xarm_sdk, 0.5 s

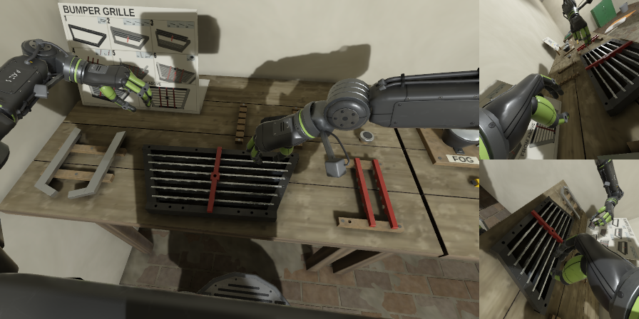R 411 -27 105, 20 2 -98, -5 100 2, 24, tips 15 27 125, 23 67 125, 6 66 125, -10 40 66, -21 39 59. L 547 339 118, 6 -42 -91, -15 89 -42, 39, tips 15 -20 124, 24 -74 125, 7 -74 125, -10 -40 66, -22 -39 59. Base. Head 6 55. Camera 96 9 544, 57 6 -82, 11 -99 0
right.set_servo_cartesian([411.1, -26.9, 105.0, 179.1, 11.7, -177.6])
right.set_gripper_position(216)
right.move_thumb(15.0, 27.2, 124.5)
right.move_index(23.4, 66.7, 125.4)
right.move_middle(6.0, 66.5, 125.1)
right.move_ring(-10.1, 40.0, 65.9)
right.move_little(-21.1, 39.3, 59.2)
left.set_servo_cartesian([546.9, 338.8, 118.0, -155.1, -0.3, -170.6])
left.set_gripper_position(345)
left.move_thumb(15.1, -19.9, 124.4)
left.move_index(23.9, -73.9, 125.3)
left.move_middle(6.6, -73.8, 125.2)
left.move_ring(-10.1, -40.0, 66.3)
left.move_little(-21.6, -38.7, 59.3)
base.move(0.0, 0.0, 0.0)
head.move(6.1, 55.1)

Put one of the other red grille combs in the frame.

right.set_servo_cartesian([406.4, -157.4, 97.0, 179.8, 12.0, -178.4])
right.move_thumb(14.9, 27.2, 124.5)
right.move_index(23.5, 67.1, 125.4)
right.move_middle(6.0, 66.9, 125.2)
right.move_ring(-10.1, 40.0, 65.8)
right.move_little(-21.4, 39.4, 58.6)
left.set_servo_cartesian([546.8, 338.7, 117.9, -155.1, -0.3, -170.6])
left.move_thumb(15.2, -19.9, 124.4)
left.move_index(23.8, -73.7, 125.0)
left.move_middle(6.8, -73.2, 125.4)
left.move_ring(-10.2, -39.9, 66.3)
left.move_little(-21.3, -38.7, 59.2)
